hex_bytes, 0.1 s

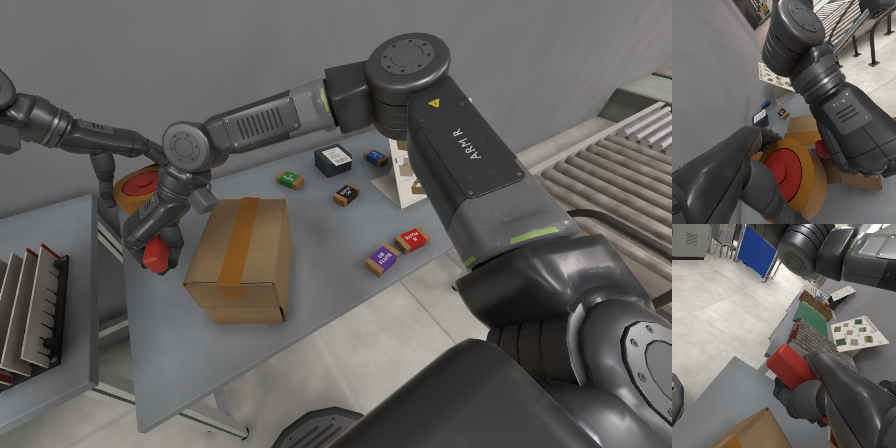R -290 394 269, -3 100 -8, -86 -7 -51, 0, tips 31 60 109, 20 44 115, 6 32 77, -8 26 76, -23 28 74. L -347 319 388, 3 100 1, -79 3 -62, 96, tips 15 16 121, 20 -108 123, 4 -105 125, -12 -104 122, -28 -104 102. Base. Head -32 46. Camera 670, 1 73 68, 100 -1 0

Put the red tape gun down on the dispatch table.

8008008007FB80A806FFF8008008008008008008008008008008008008008008008008008008008008000008007E08057FA8318107FF7E47FF8007EE800800800800800800800800800
